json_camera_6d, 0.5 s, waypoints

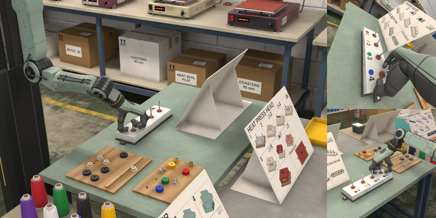R -126 90 2010, 2 90 44, 90 -20 38, 25, tips 22 26 129, 22 87 130, 8 53 90, -14 49 79. Base. Camera 988, -2 -90 -43
{"arm": {"position": [-0.126, 0.090, 2.010], "rotation": [-0.430, -0.387, 0.816, 0.903, -0.202, 0.380], "gripper": 0.025, "thumb": [0.022, 0.026, 0.129], "index": [0.022, 0.087, 0.130], "middle": [0.008, 0.053, 0.090], "ring": [-0.014, 0.049, 0.079]}, "base": [0.000, 0.000, 0.000]}

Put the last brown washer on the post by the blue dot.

{"arm": {"position": [-0.126, 0.075, 2.003], "rotation": [-0.430, -0.384, 0.817, 0.903, -0.202, 0.380], "gripper": 0.026, "thumb": [0.022, 0.025, 0.129], "index": [0.022, 0.087, 0.131], "middle": [0.008, 0.053, 0.092], "ring": [-0.014, 0.049, 0.080]}, "base": [0.000, 0.000, 0.000]}
